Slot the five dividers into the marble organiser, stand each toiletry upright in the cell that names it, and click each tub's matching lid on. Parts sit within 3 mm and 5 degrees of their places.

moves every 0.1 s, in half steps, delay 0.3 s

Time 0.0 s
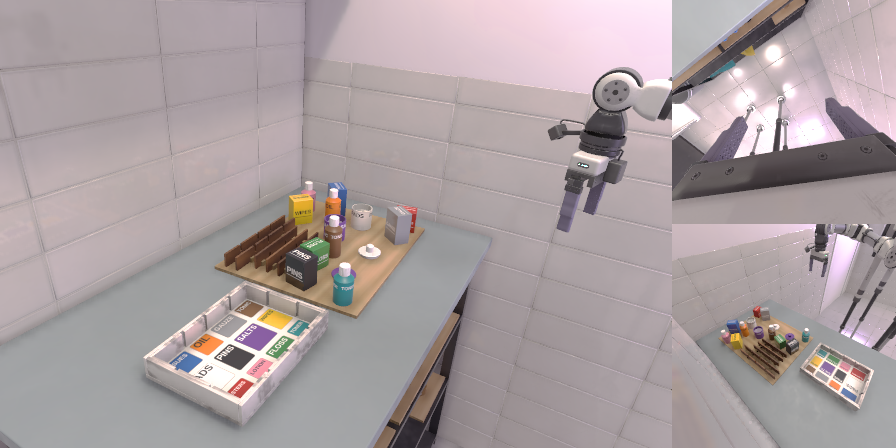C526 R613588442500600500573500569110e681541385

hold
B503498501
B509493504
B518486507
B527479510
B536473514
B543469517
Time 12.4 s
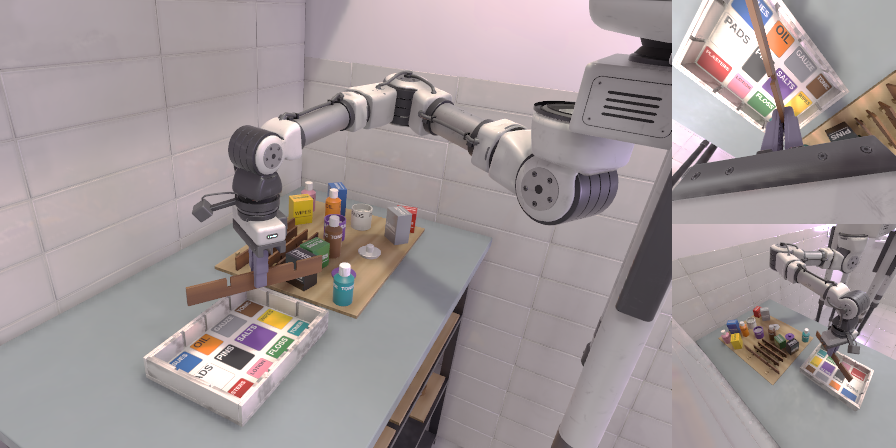C526 R471614418500600500446500584004e533545482

R506532462500462500500
R505538469500464500500
R504542479500472500500
R501536490500482500500
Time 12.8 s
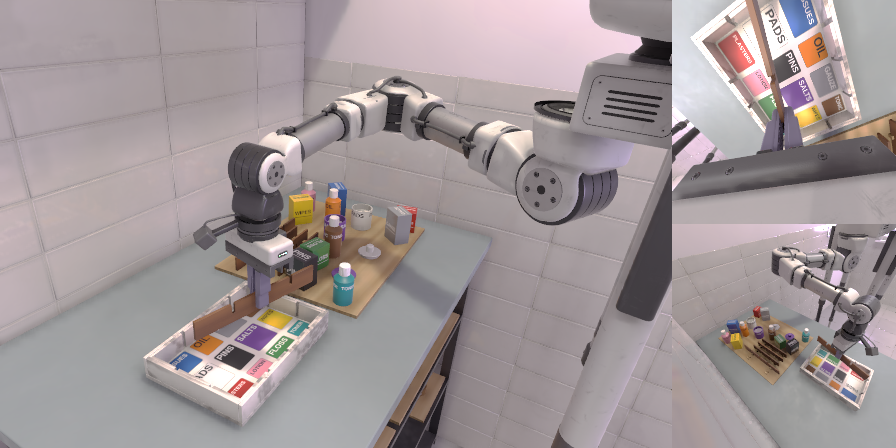C526 R473618409500600500424500565004e527547479

R500522496500490500500
hold
hold
hold
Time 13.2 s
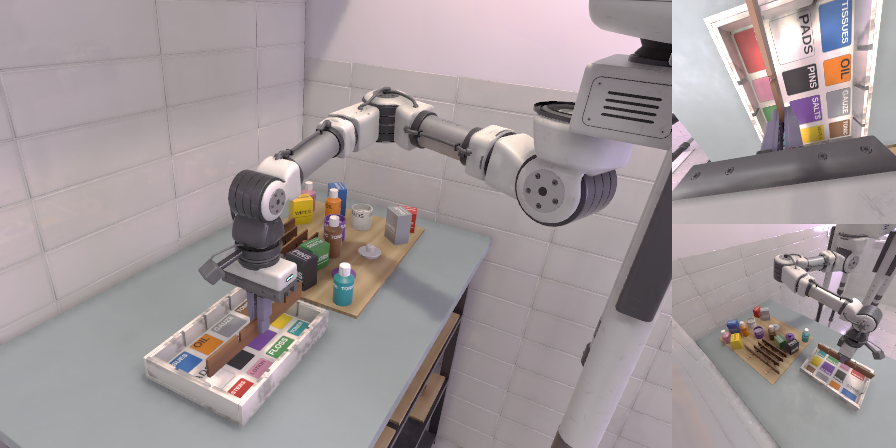C526 R473626404500600500412500547004e524552476

R499502503
R500506504
R500510504502500499500
R500510504
R499510503
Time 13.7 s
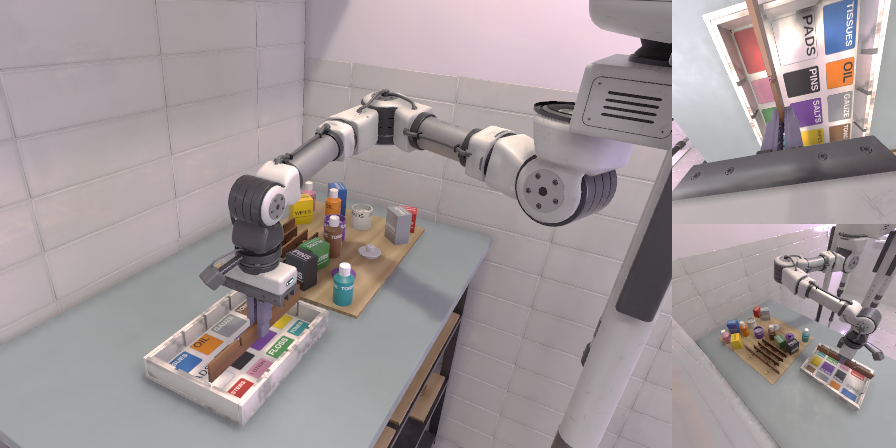C526 R473627404500600500411500546004e524553476

R498510501
R500510500
R500510500
R500510500
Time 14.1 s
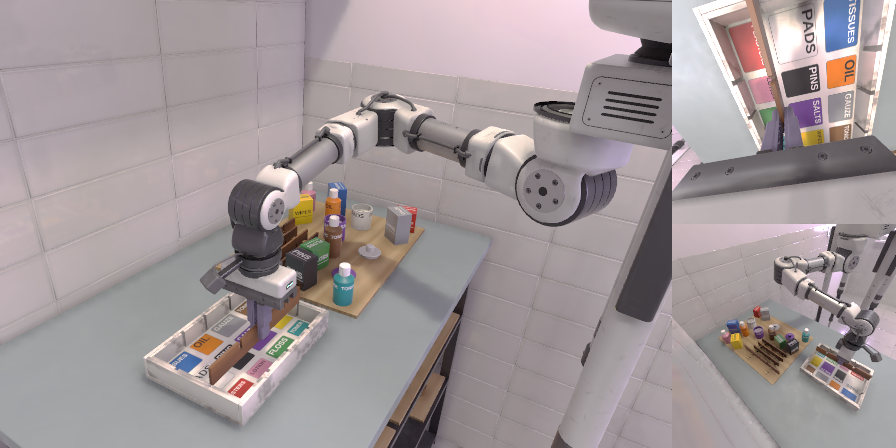C526 R473629405500600501411500546004e524554476

R500512500
R500512500
R500512500
R500512500e495502499
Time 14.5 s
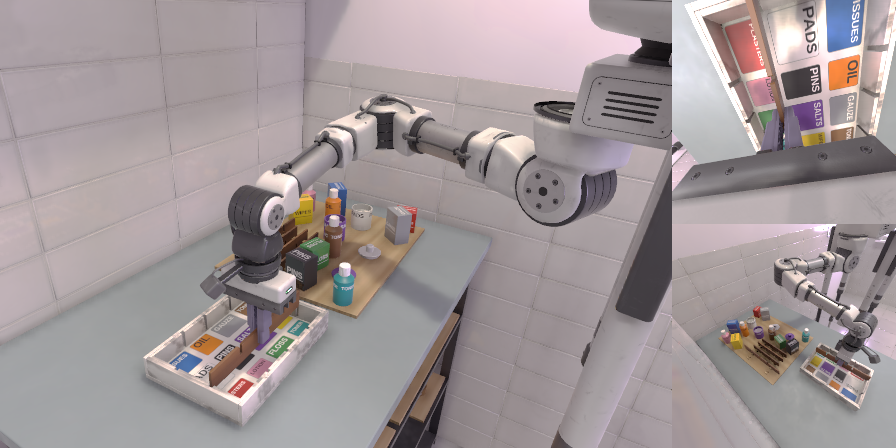C526 R473631405500600500411500546004e524555476

R500512500e495500499
R500510500
R500510500
R500512500
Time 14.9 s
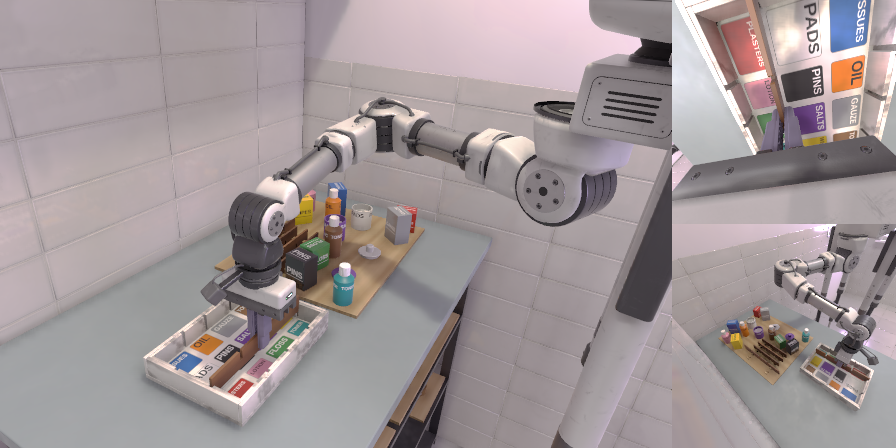C526 R473634405500600501411500546004e523557476

R500512500
R500512500
R500510500
R500500500
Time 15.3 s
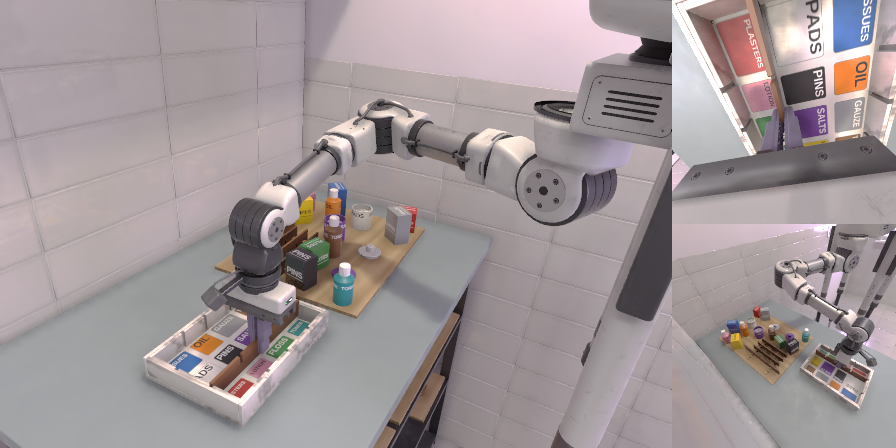C526 R473637405500600500411500546004e523558476

hold
hold
hold
hold
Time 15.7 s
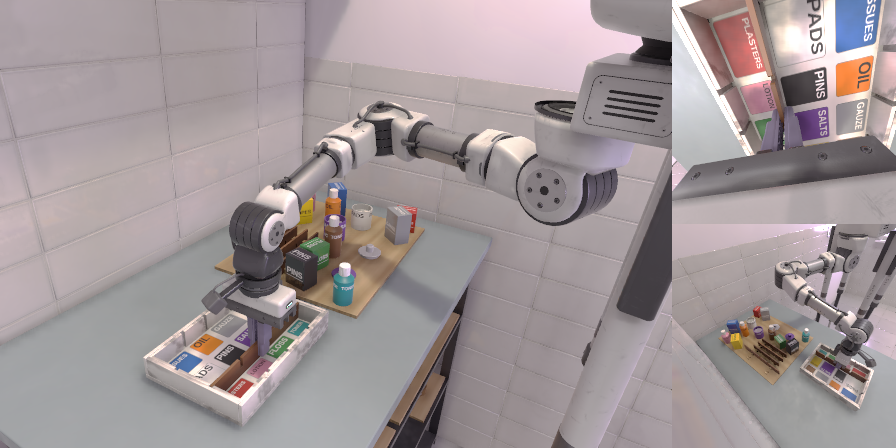C526 R473638405500600500411500546004e523558476

hold
R500500500500500500512
hold
hold
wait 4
